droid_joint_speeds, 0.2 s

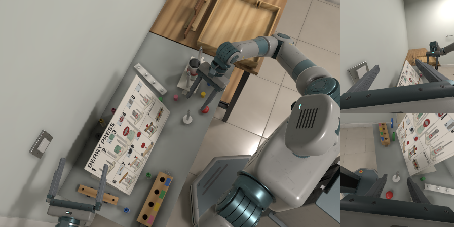R joints 43 37 -45 133 -104 86 -11, 448 -53 155, 3 59 -80, 100 -5 0, 70. L joints 9 52 35 104 -57 78 -43, 522 450 406, 54 -84 -7, -84 -54 -2, 128. Torso joints 748. Base. Camera 176 431 1434, 23 -27 -93, -75 -66 0

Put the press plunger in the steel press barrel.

[-0.05, -0.07, -0.07, -0.04, -0.12, -0.02, -0.01, 0.68, 0.00, 0.00, 0.00, 0.00, 0.00, 0.00, 0.00, 0.00, 0.000, 0.000, 0.000, 0.00]
